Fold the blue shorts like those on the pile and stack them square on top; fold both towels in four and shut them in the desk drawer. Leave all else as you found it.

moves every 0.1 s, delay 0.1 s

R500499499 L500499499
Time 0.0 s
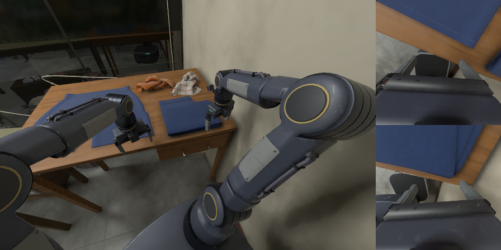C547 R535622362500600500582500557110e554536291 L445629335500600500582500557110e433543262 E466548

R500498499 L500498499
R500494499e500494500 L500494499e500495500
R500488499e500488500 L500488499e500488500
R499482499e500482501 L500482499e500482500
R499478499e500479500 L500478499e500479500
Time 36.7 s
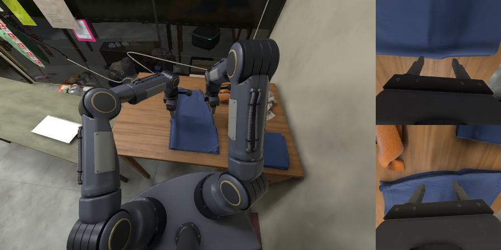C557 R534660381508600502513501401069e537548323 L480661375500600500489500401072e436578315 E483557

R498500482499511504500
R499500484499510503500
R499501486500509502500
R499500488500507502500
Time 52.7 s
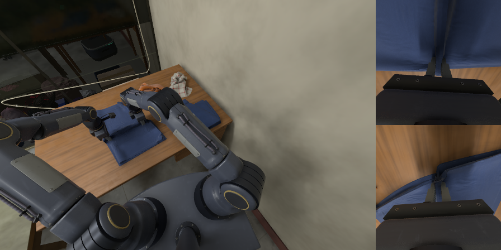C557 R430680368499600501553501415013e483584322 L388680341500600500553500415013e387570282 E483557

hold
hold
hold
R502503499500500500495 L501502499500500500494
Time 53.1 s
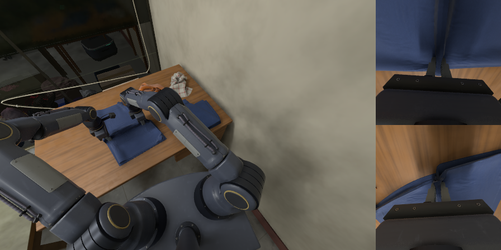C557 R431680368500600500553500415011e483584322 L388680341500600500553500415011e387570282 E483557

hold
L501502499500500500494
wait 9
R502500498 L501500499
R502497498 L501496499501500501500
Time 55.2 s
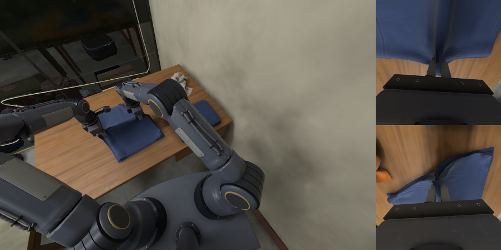C557 R431663368497600504553505416011e486573318 L388663341497600505553505416010e391560275 E483557

R501475500503500502500 L501475499502500501500
R502474501503500502500 L501475500503500502500
R502472500503500502500 L502472501504500503500
R503471501504500502500 L502470501504500503500
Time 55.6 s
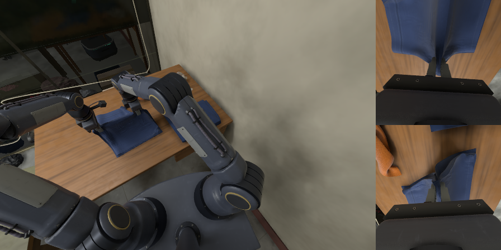C557 R431652368494600508553510416010e489566315 L388653341495599509553510416010e394554269 E483557

R503469502505501502500 L503468502504500503500
R503468502505501503500 L503468502504500503500
R503467502505500503500 L503468502505500503500
R504467503506500503500 L503467503506500503500
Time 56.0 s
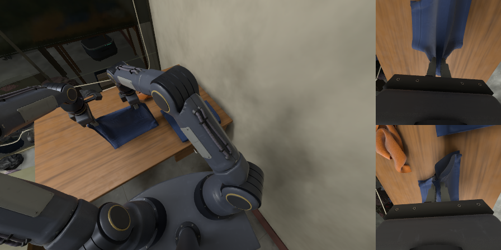C557 R432639369490598515552518416010e493558311 L389639342490598515552518417010e398548263 E483557

R504468503506500503500 L503467503506500503500e506491486
R503468503505500504500 L503467503505500504500
R503469503505500504500 L503470503505500504500
R504471503505500503500 L503471503505500503500
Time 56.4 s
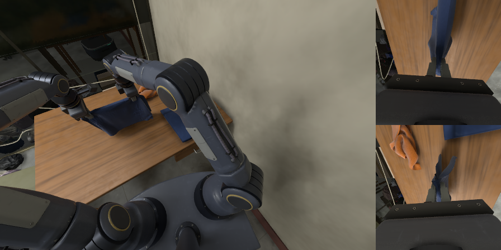C557 R433626371485596523551527418010e498551307 L390626344486596523551527419010e401543257 E483557

R504474502505500502500 L503474502504500503500
R503476502505500502500 L503476502504500503500
R503481502504500502500 L503481502504500502500
R503484502503500502500 L502483502503500502500
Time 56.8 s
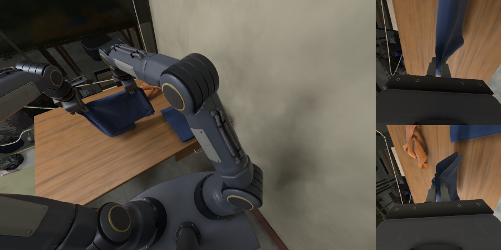C557 R433615372482594529550535421010e502547303 L390615345482594529550534420010e405540253 E483557

R502488501502500502500 L502488501502500502500
R502493501 L502492500
R502496500 L502496500501500501500
L501498500
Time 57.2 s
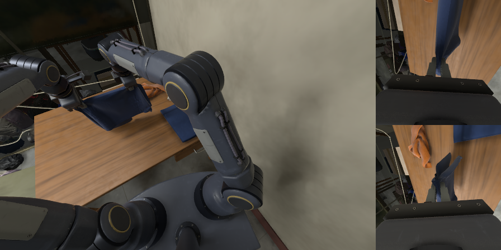C557 R434611373480593531549537421010e504545302 L391611346480593531550537421010e406539251 E483557

hold
hold
hold
hold
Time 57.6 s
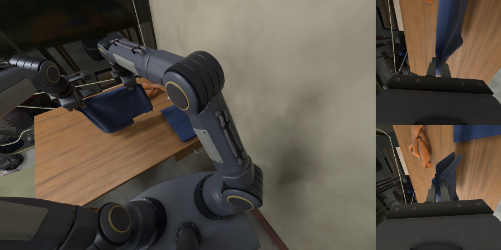C557 R434611373480593531549537421010e504545302 L391611346480593532549538422010e406539251 E483557

R503499500 L503498499
hold
hold
hold
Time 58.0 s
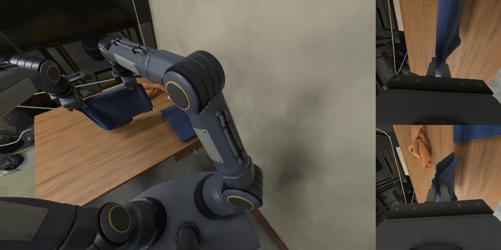C557 R434611373480593531549537421010e504545302 L391611346480593532549538422010e406539251 E483557

hold
hold
hold
hold
